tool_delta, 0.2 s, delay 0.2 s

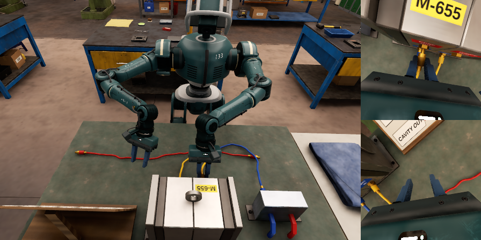R -152 672 495, -19 90 -39, -89 0 46, 45. L 96 658 418, -1 92 -39, -100 -1 0, 18. Base. Camera 1639, 1 67 74, 100 -2 0

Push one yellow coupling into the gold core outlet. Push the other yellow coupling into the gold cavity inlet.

R500500500 L507500502500500500482 B500500500
